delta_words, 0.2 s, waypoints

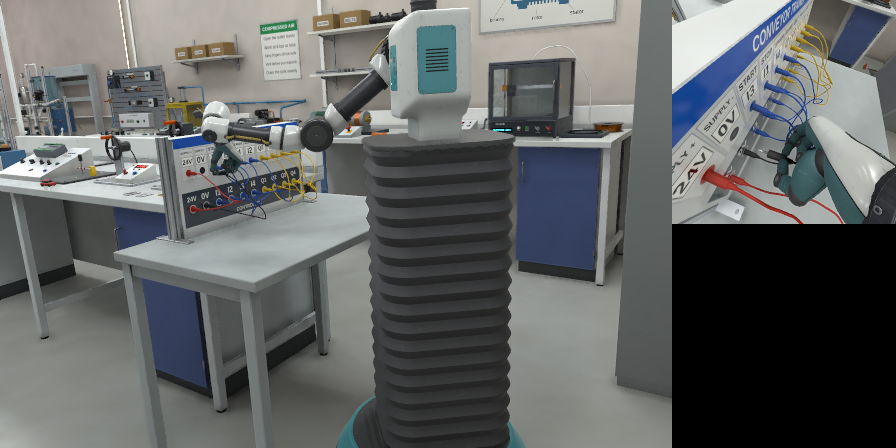R -395 276 1805, -42 90 5, 57 22 79, 0, tips 18 35 106, 18 56 108, 6 45 63, -10 43 56, -22 42 51. Base. Camera 1256, -1 25 97, 100 6 0

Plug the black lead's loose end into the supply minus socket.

R left 8 up 4 away 12 tipaway 1 cw 1 tipleft 2 close 1t501506497i501494497m500500500r500500500l500500500 B500500500
